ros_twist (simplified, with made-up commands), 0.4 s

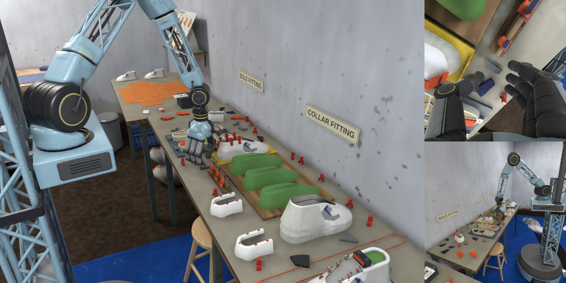R 560 127 54, 0 0 -100, -91 -42 0, 46, tips 0 -36 176, 30 34 178, 0 33 178, -30 34 178. Base. Camera 66 -983 717, 39 81 -44, 89 -45 -3

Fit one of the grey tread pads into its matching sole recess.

twist: {linear: {x: -0.001, y: 0.001, z: -0.017}, angular: {x: -0.01, y: 0.01, z: -0.01}}
gripper: {position: 0.046}
thumb: {thumb_x: 0.000, thumb_y: 0.000, thumb_z: 0.000}
index: {index_x: 0.000, index_y: 0.000, index_z: 0.000}
middle: {middle_x: 0.000, middle_y: 0.000, middle_z: 0.000}
ring: {ring_x: 0.000, ring_y: 0.000, ring_z: 0.000}
cmd_vel: {linear: {x: 0.000, y: 0.000}, angular: {z: 0.000}}
